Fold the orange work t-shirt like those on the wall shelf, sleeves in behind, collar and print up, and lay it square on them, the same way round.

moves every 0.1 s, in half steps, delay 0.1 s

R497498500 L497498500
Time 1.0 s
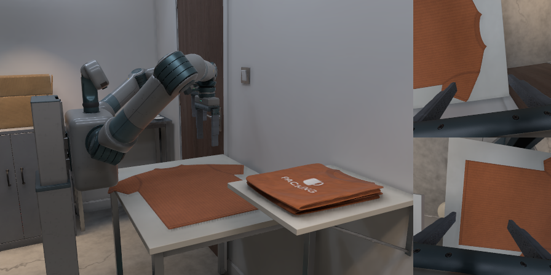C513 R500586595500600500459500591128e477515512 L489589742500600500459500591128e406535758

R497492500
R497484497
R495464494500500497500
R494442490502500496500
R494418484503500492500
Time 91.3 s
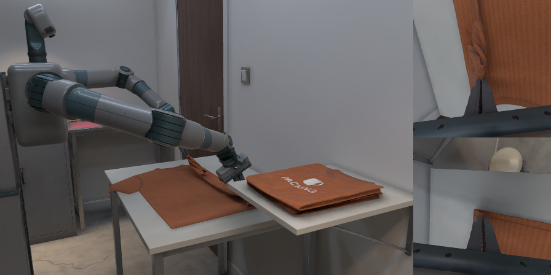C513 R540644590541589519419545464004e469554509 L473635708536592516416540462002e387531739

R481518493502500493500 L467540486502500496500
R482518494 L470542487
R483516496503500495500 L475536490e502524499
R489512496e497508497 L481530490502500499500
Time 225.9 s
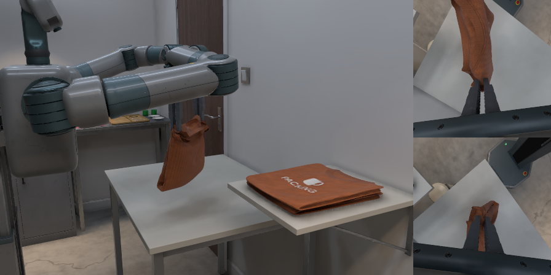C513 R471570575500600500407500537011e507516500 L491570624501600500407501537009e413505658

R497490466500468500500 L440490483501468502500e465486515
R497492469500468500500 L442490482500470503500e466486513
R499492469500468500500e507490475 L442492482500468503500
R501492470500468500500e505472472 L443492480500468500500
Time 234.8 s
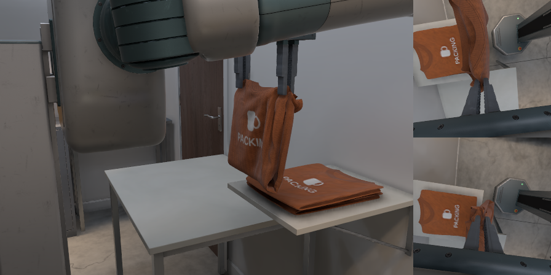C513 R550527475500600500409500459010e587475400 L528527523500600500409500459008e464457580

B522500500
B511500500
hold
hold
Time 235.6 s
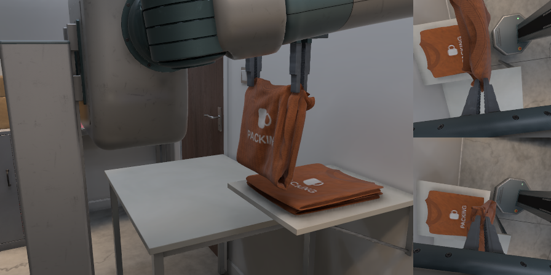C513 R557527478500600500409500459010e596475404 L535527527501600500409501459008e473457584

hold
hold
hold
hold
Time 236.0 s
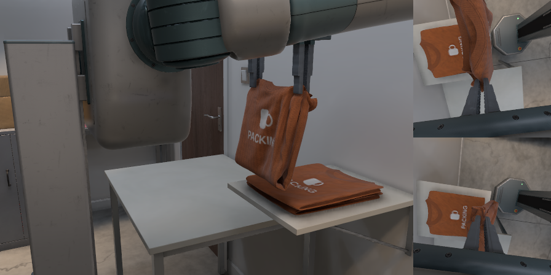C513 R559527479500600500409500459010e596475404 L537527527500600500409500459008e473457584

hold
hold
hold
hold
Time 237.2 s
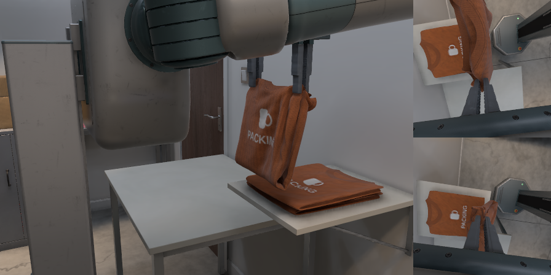C513 R559527479500600500409500459010e596475404 L536527527500600500409500459008e473457584

hold
hold
hold
hold
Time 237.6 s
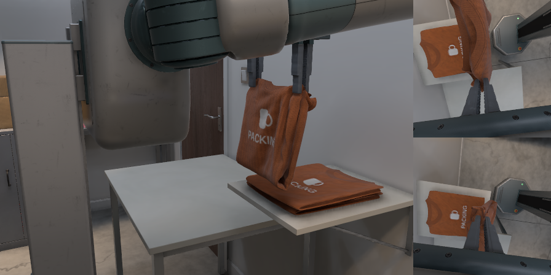C513 R559527479500600500409500459010e596475404 L536527527500600500409500459008e473457584

hold
hold
hold
hold
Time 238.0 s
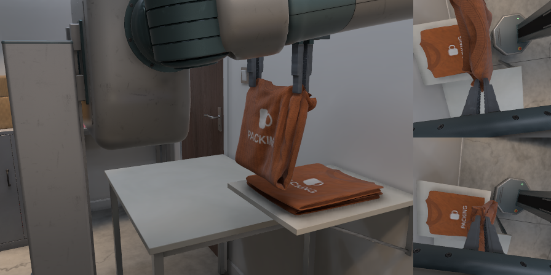C513 R559527479500600500409500459010e596475404 L536527527500600500409500459008e473457584

hold
hold
hold
hold
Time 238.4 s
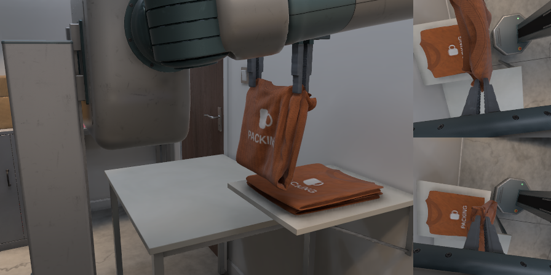C513 R559527479500600500409500459010e596475404 L536527527500600500409500459008e473457584

hold
hold
hold
hold
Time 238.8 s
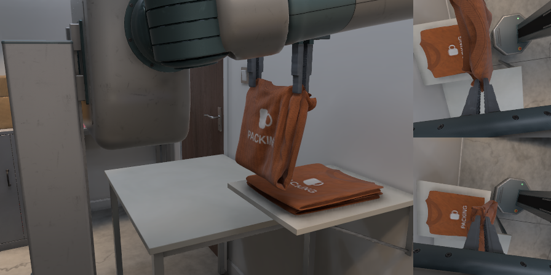C513 R559527479500600500409500459010e596475404 L536527527500600500409500459008e473457584

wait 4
R497500497
R499502498 L500500497
R503506500500498500500 L502502499500498500500
R505508503 L504506502500496500500
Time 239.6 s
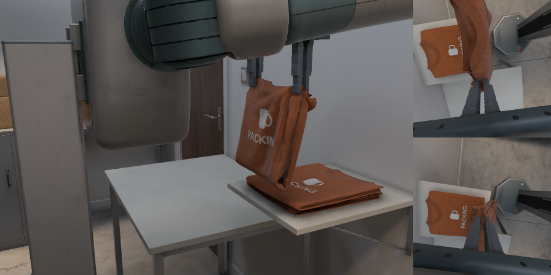C513 R559527479500600500409500459010e596475404 L536527527500600500409500459008e473457584

R510512505500496500500 L504512505
R512516508500496500500 L505516506500496500500
R514520509502494499500 L505520506501496502500
R515524511 L508522506501494502500
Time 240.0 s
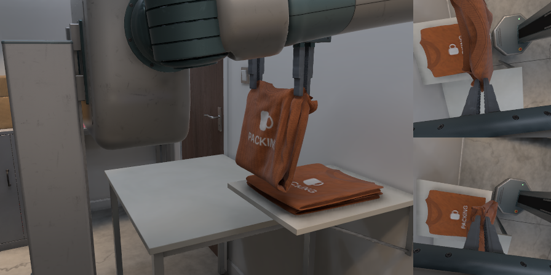C513 R560529480500600500410500457010e596476405 L537529528500600500410500457008e473458584

R515524508502496499500 L510524505
R517526507500496500500 L511524504
R515526505 L511526504
R514526507 L511526504502498499500
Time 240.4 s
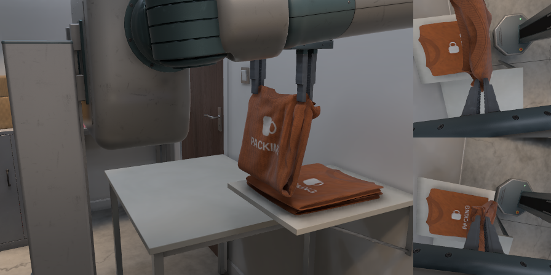C513 R563533482500600500411500455010e597479405 L539533530499600500411499455008e475460584

R514526507 L511528504
R512528505502498499500 L511528504
R512528505 L511528504500498500500
R513528502 L513528502
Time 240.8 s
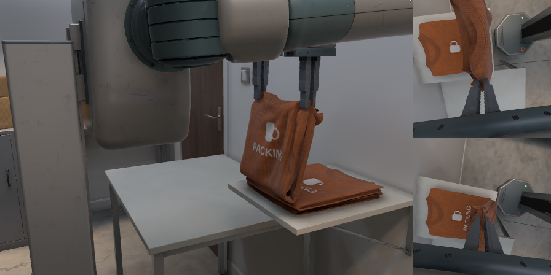C513 R565538484500600500411500455010e597482406 L541538531500600501411500455008e476463585

R514526504 L513526502
R514526504 L514526504
R515524505 L515524505e514510498
R518524506 L518524506e514508498
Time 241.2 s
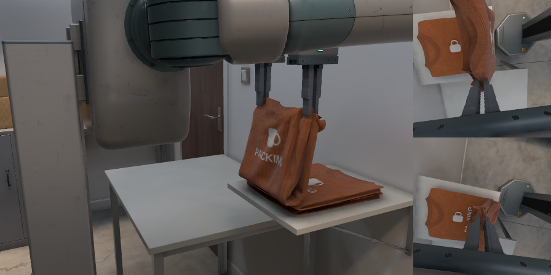C513 R567543485500600500411500454010e597486406 L543543532499600500411500454008e478466585

R518524506 L518522506
R518524506 L518522506
R518522506 L518520506
R518520506 L518520506
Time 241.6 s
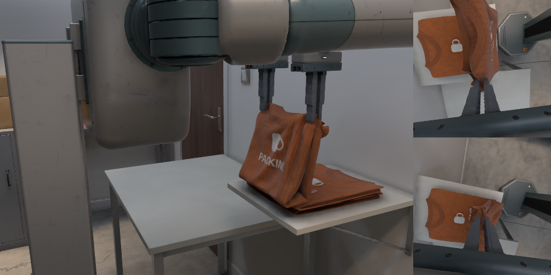C513 R570547486500600500411500454010e597488406 L546547533499600500411500454008e480467584

R514516504 L514516504
R513512502 L513512502
R508508501 L508508501
R506504500
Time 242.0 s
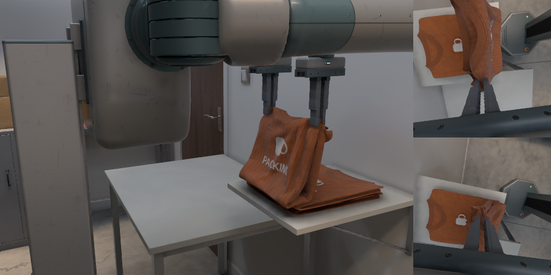C513 R573550488500600500411500454010e597490406 L549550534499600500411500454008e482469584

hold
L500498497
hold
hold
hold
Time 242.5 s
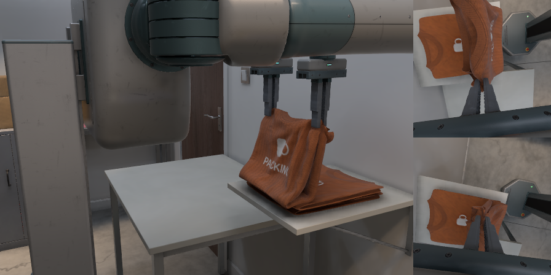C513 R574551488500600500411500454010e597491406 L550551535500600500411500454008e482469584

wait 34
R500500497 L502500499499498498500
R503502497498500501500 L506504500
R508508501 L511508504
R514514504 L517514504
R522522507 L525520507
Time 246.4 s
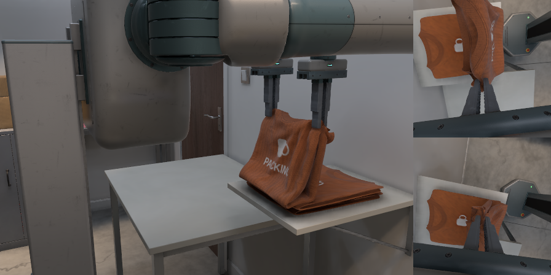C513 R575551488500600500411500454010e597491407 L551551535500600500411500454008e482470584

R529528509 L530528511502502499500
R533534511 L536534514
R536538514502502499500 L537538515
R537540515 L541538517500502500500
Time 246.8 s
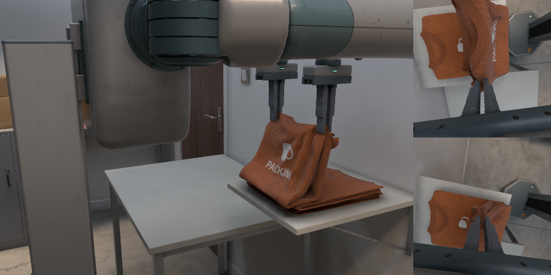C513 R579556490499600499411499454010e597494407 L555556537500600500411500454008e485472584

R539540517 L541540517
R540540516 L543540516e534520487
R539542514e495520512 L540542516
R539544514500502500500 L540542516
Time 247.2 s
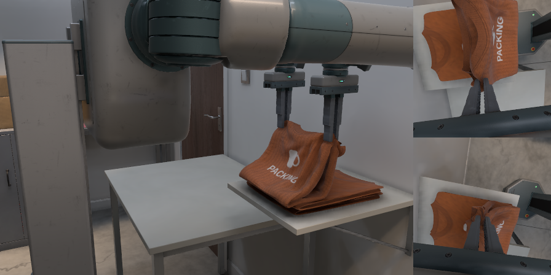C513 R585562493500600500411499455010e596498409 L562562540500600499411500455008e490476582

R539544514 L540542516
R539544514 L540542516502502499500
R536544514 L540544516
R536544514502500499500 L539544514
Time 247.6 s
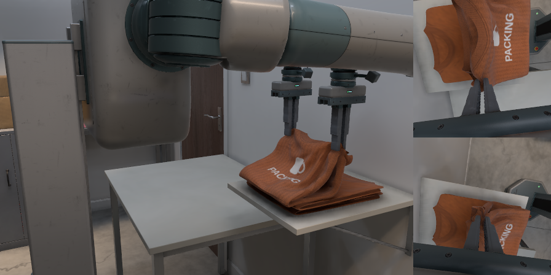C513 R592570496499600499410499456010e595501411 L569570543500600500411499455008e495480580

R536544514 L537544515
R537544513 L536544514
R535546512 L536544514
R532546512 L533544511
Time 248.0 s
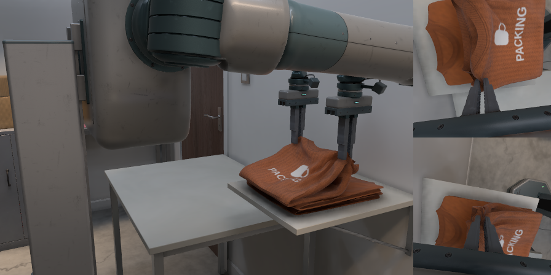C513 R598577499499600499410499456010e594505414 L575577546500600500410500456008e499484578

R529542512 L530542511
R526536509 L525534510
R521528506 L519528507
R514520504 L514518504
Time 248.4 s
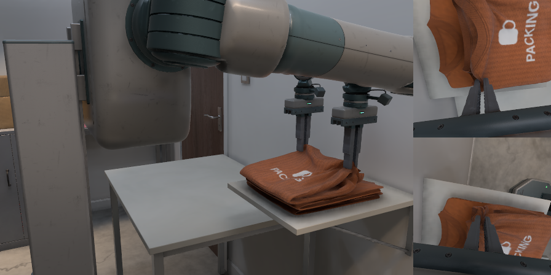C513 R603584501499600500410499456010e592509417 L580584549500600500410500456008e503489576

R508512501 L508512501
hold
hold
hold
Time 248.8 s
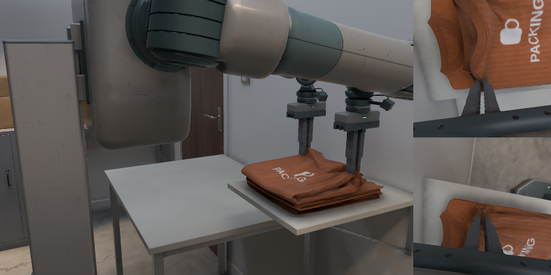C513 R605587502500600500410500456010e591511418 L582587550500600500410500456008e505491574

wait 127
R502498499 L500500497
R503500500 L500502497
R506502500 L504504499
R508506501 L507506499
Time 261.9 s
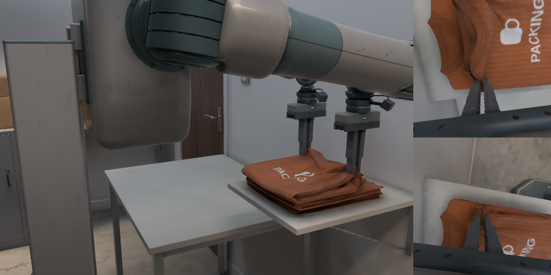C513 R605588502500600500410500456010e591511418 L582588550500600500410500456008e505491574

R511510501 L510510502
R513512502 L513512502
R513514502 L513514502
R513514502 L513514502
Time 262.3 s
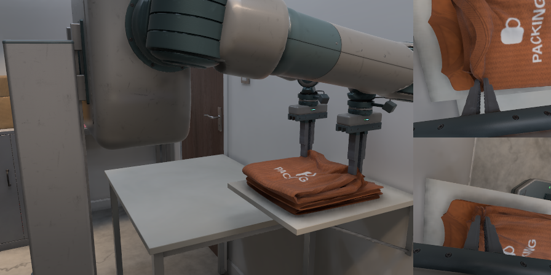C513 R607589503499600500410499456010e590511419 L584589550500600500410500456008e506493573

R511516501 L510516502
R511516501 L510516502
R511516501500500497500 L510516502
R511516501 L511516501
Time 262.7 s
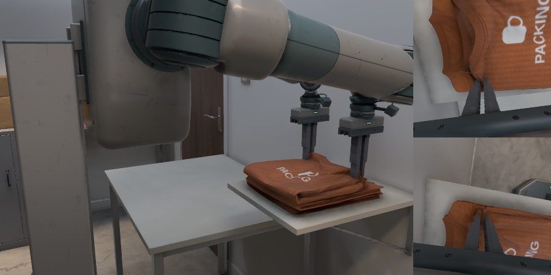C513 R609592504499600500410499456010e589513421 L586592551500600500410500456008e508495572

R508516501 L508516501
R508516501 L507516499
R506514500 L504514499
R504514499 L504512499
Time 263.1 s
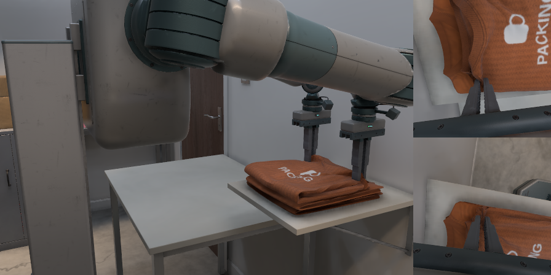C513 R611594504500600500410500456010e588514423 L588594551500600500410500456008e510496571

L503510500
hold
hold
hold
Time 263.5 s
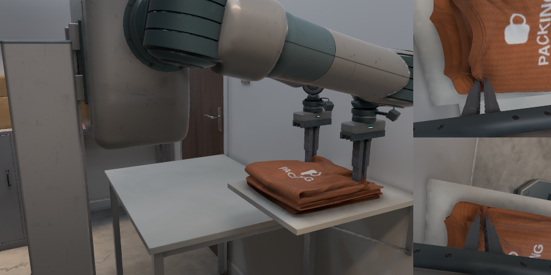C513 R611595505500600500410500456011e588515423 L588595552500600500410500456009e510497570

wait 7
R502510496 L499510498
R503516495 L497514500
R503520495 L497518500500498500500
R503520495 L497518500
R500498497500500500500 L500498497500500500500
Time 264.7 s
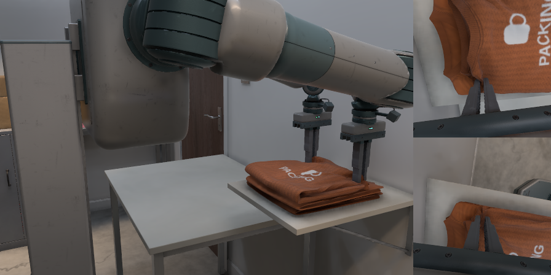C513 R611596505500600500410500456011e588515424 L588596551500600500410500456008e510498570

R500496494 L499496498
hold
hold
hold
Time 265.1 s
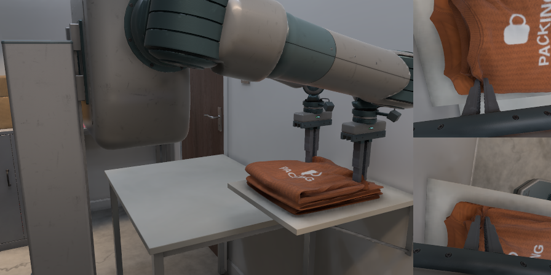C513 R612595505500600500410500456010e588515423 L589595552500600499410500456008e510498570

hold
hold
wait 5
R500500494500500497500 L496500501503498500500
R502498493502500496500 L496496501504498499500
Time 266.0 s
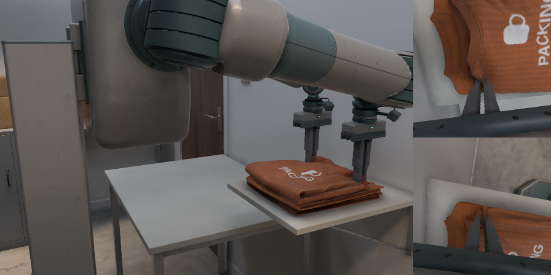C513 R611595505500600500410500456010e588515423 L588595551500600499410500456008e510497571

R502492493502500493500 L496492501506498495500
R500488494504500489500 L497486500505500490500
R499482496505500485500 L497482500507500486500
R499478496507500483500 L497478500510500484500
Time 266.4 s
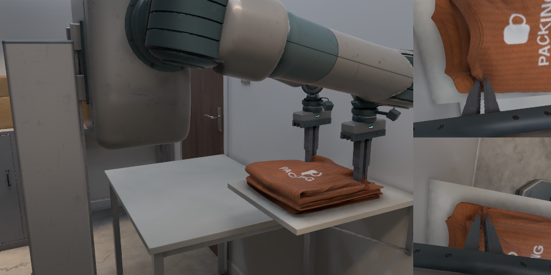C513 R612594504503600501410503456010e589514421 L588594552502600502411503455008e509496571

R499478496508500482500 L499476498510500481500
R499478496510500481500 L499478498511500480500
R499480496510500478500 L500480497510500478500
R500482497510500478495 L499484496510500478500
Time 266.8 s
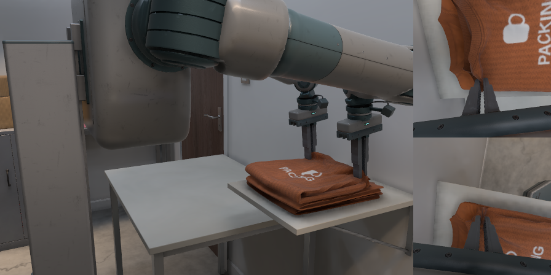C513 R612591504512599505411513456010e591513416 L588591552512599506411514456008e505493575

R499484498510498478500 L499484496510500478500
R499486498510498478500 L499484496510500478500
R497488497512498477500 L500486497509500477500
R499488496512500477500e507496483 L500488497510500475500
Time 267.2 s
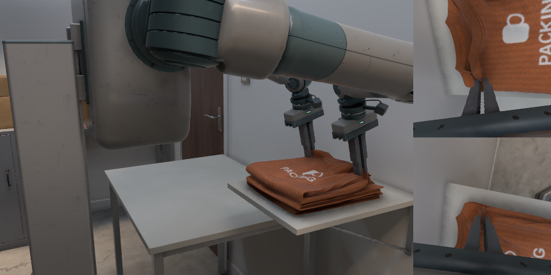C513 R612589504524596511414526457009e593512412 L588589552524596512414527457007e500492578

R500492497510500478500 L500490497510500478500
R500494497509500479500 L499494496510500481500
R499496498507500483500 L500494497507502486500
L499498498505502490500
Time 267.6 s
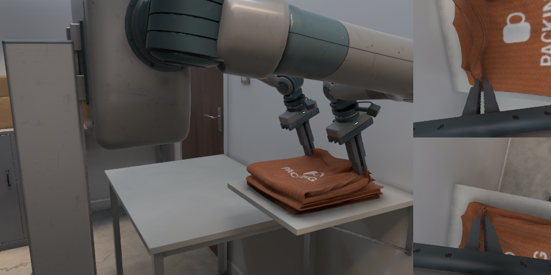C513 R612587504536592516418539459009e594511409 L588587552535592517418539459007e496493580

R500498497503500495500
L497498497502500496500
R499498496
hold
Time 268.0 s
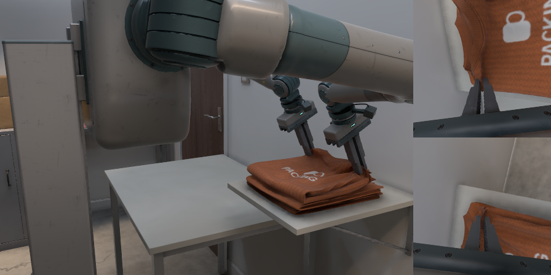C513 R612587504540590518420544460009e594511409 L588587552539590519419543460007e495493581

hold
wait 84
R499496498502502499500 L500498494
R497496500502502496500 L500498494500500497500e509500495
R496498501503502495500 L500498494502500496500
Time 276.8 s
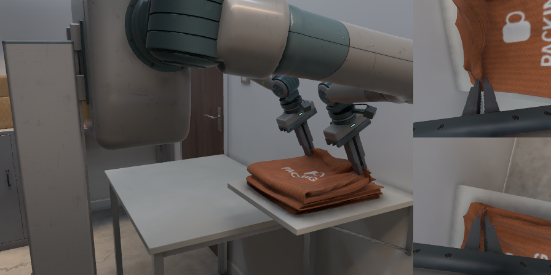C513 R612587504540590518420544460009e594511408 L588587552540590519420544460007e494494581

R497498500503500492500 L499498496503500492500
R497500497505500490500 L499500496505500490500
R497500497505500488500 L499502496505500488500
R497502497507500486500 L499502496505500488500
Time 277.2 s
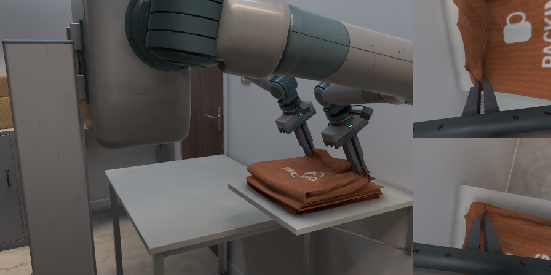C513 R612587505544588520421548461009e594512409 L588588552543588520421548461007e494494581

R497504497507500486500 L497502497507500486500
R497506497506500489500 L497502497506500489500
R497506497505500490500 L496504495505500490500
R496508495503500492500 L496508495505500490500
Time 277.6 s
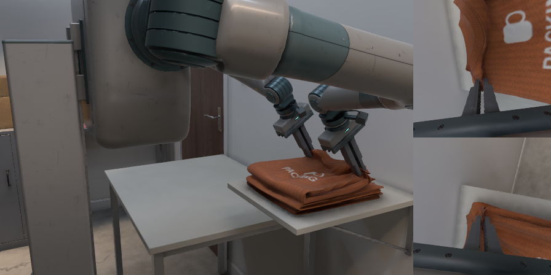C513 R611588505549584522425554463009e594514408 L588588552549584523425554462007e492496582

R495510494503500492500 L493512495503500492500
R490514495503500492500 L490514495503500492500
R488514492 L489514494
R486514493 L486514491
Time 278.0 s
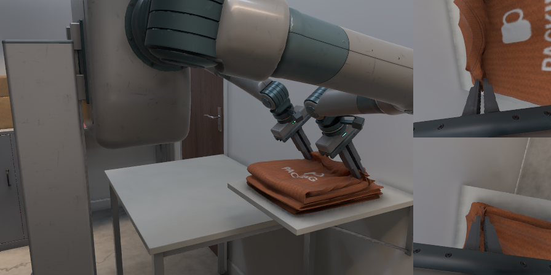C513 R611590504553581524427558464008e594516407 L587590551553582524427558463007e491499582

R486512491 L486510491
R486508491 L486508491
R486506491 L486506491
R488504492 L488504492
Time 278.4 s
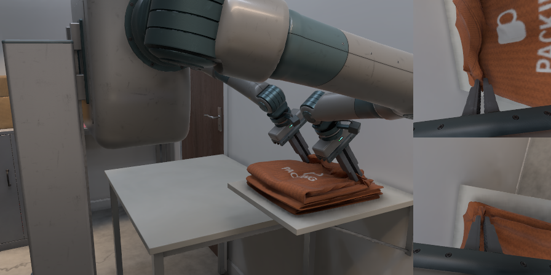C513 R609592503554581524428559464008e593518407 L586592550553581524428559464007e490502583

hold
L495500497
hold
hold
hold
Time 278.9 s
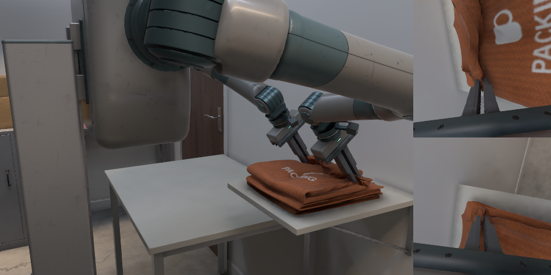C513 R608593503554581524428559464009e593518407 L584593550553581524428559463007e489502583

hold
hold
hold
hold
hold
R499500496
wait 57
R500498497 L500496497
R504496499 L503494500
R506494500 L506494500
R508494501 L507494502
R508494501 L508494501
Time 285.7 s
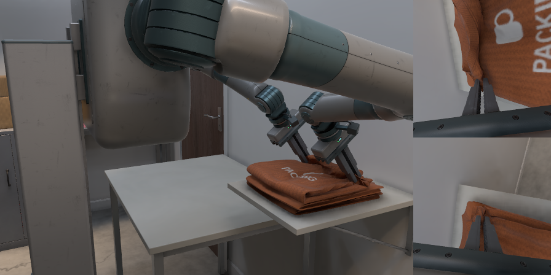C513 R608593503554581524428559464008e593518407 L585593550553581524428559464007e490502583

R510496502 L510494502
R510496502 L510496502e512494495
R510498502 L510496502e512494495
R513498502 L510498502e513496494
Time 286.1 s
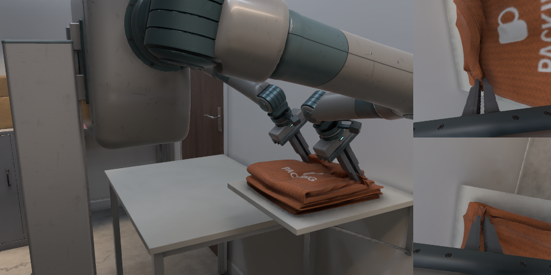C513 R609592504554581524428559464008e593518407 L586592551553581524428559463007e490502583

R513498502 L510498502
R510498502 L510498502
R507498502 L508496501
L506496500
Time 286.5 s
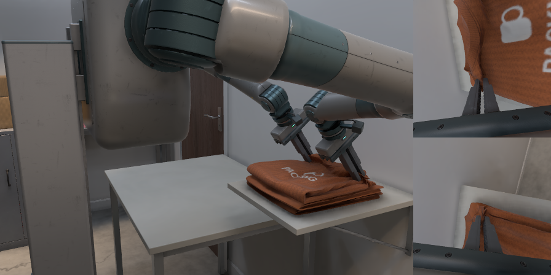C513 R611592504554581524428559464009e593517408 L588592552553581524428558463007e491501582

hold
hold
L500498497
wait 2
R500498497
hold
